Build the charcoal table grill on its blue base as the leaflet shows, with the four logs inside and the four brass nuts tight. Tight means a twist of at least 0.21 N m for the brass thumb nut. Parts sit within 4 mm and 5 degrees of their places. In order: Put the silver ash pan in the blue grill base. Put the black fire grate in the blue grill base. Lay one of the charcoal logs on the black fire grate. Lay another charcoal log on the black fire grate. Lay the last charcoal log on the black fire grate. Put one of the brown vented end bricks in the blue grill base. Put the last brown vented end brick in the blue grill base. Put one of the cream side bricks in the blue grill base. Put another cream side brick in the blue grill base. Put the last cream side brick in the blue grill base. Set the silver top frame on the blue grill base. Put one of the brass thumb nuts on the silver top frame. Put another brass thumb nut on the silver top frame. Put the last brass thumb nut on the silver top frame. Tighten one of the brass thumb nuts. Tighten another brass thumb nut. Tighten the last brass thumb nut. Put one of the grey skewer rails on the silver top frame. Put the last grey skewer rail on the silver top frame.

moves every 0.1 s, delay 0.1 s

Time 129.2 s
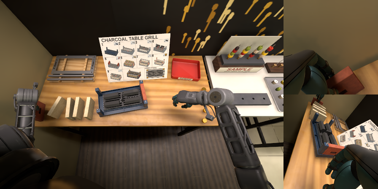C566 R551663309499600502410498543020t515529624i524565625m506564625r490540566e587615212 L341685309496600500599504516017t515469624i524437625m507437625r490460563e394632226 E535566

Li498510497
Lr500500497
hold
L500499500t502480493r500499497
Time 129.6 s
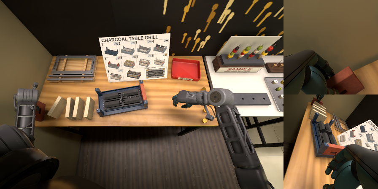C566 R551663309499600502410498543020t515529624i524565625m506564625r490540566e587615212 L341685309496600500599504516017t515469624i524437625m506437625r490460560e394632226 E535566

L500498500
L500495500
L501490501r500499498
L505481504500503500500e494496498
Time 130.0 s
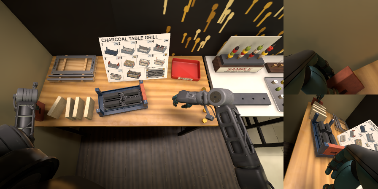C566 R551663309499600502410498543020t515529624i524565625m506564625r490540566e587615212 L342683309496600500599504516017t515469624i524437625m506438626r490458557e394632226 E535566

L511471509499507500500e491494498
L520463515499512500500e491494499
L530463522500516500500e491494501
L537466526500519500500e490494504
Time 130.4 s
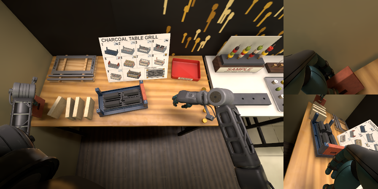C566 R551663309499600502410498543020t515529624i524565625m506564625r490540566e587615212 L350670315496600500600504500017t515469624i524437625m506438626r490458556e391630225 E535566

L541471528499521499500e489495508
L542473529499523500500e488496511
L542475529499523500500e488496514
L542475528499524500500e488495515
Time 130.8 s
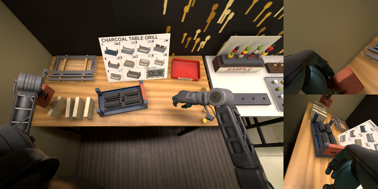C566 R551663309499600502410498543020t515529624i524565625m506564625r490540566e587615212 L365660325495600500596504472017t515469624i524437625m506438626r490458556e387628228 E535566

L543476526500527499500e487493514
L543479521500530500500e486491509
L541482515499531500500t501480493r500499500e486490504
L537484510499532500500e486487499
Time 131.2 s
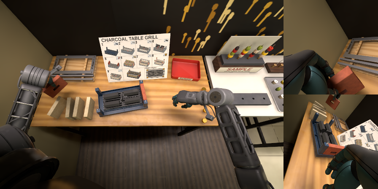C566 R551663309499600502410498543020t515529624i524565625m506564625r490540566e587615212 L385650336495600501574504432017t515469624i524437625m506438626r490458556e380624234 E535566

L534488506500532500500e486486495
L531491502500532500500e486485493
L529492499500531500500e487484492
L527493497500531500500e487482491
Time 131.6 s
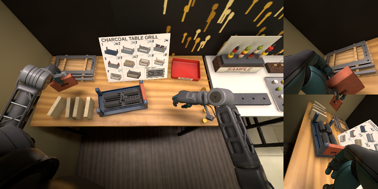C566 R551663309499600502410498543020t515529624i524565625m506564625r490540566e587615212 L399646337495600502536504407017t515469624i524437625m506438626r490457556e374618232 E535566

L526495495500532500500e494489490
L525496494500532500500e498494490
L524497492500532500500e502498490
L522498491500532500500e503500492
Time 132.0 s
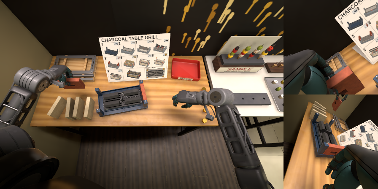C566 R551663309499600502410498543020t515529624i524565625m506564625r490540566e587615212 L410645334495600504489503401017t515469624i524437625m506438626r490457556e372615228 E535566

L522499489500531500500e505504494
L522499489500531500500e501501498
L522499489500532500500e501503503
L521499490500532500500e497499507
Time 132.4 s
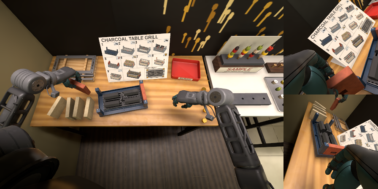C566 R551663309499600502410498543020t515529624i524565625m506564625r490540566e587615212 L419645330497600506446503416017t515469624i524437625m506438626r490457556e373616227 E535566

L522500490500532500500
L521502490501532500500
L521506489501532500500
L521511489500531500500
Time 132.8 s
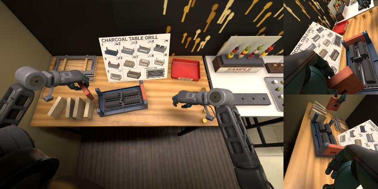C566 R550667308499600502410498543020t515529624i524565625m506564625r490540566e586619212 L428650325500600508414504449017t515469624i524437625m506438626r490457556e368616232 E535566

L520517490500529500500t500480493
L516520492500523500500
L510519495500513500500
L504513499500505500500
